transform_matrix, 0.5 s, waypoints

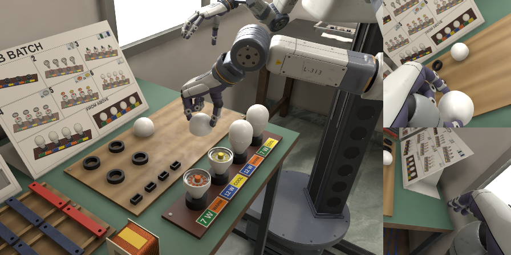R 464 -83 988, 30 16 -94, 83 44 34, 96, tips 15 -12 123, 21 106 124, 4 106 125, -13 107 122, -28 104 102. L 470 405 954, 0 0 -100, -91 42 0, 29, tips 15 -16 124, 15 -75 126, 6 -45 63, -10 -41 57, -22 -41 51. Base. Camera 489 1061 1358, 0 -84 -55, -100 -1 1
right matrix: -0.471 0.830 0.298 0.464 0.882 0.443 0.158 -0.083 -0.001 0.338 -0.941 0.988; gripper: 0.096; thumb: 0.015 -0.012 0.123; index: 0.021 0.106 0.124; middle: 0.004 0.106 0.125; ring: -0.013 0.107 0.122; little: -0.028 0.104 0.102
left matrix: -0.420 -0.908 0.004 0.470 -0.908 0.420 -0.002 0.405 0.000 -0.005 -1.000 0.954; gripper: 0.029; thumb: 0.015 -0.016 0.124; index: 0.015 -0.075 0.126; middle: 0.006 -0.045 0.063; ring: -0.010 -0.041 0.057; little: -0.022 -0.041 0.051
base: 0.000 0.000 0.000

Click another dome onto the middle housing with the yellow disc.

right matrix: -0.470 0.831 0.299 0.464 0.883 0.443 0.156 -0.083 -0.003 0.337 -0.941 0.988
left matrix: -0.376 -0.927 -0.002 0.428 -0.927 0.376 -0.002 0.478 0.003 0.001 -1.000 0.957; gripper: 0.013; thumb: 0.016 -0.034 0.121; index: 0.017 -0.058 0.122; ring: -0.011 -0.042 0.057; little: -0.021 -0.041 0.051
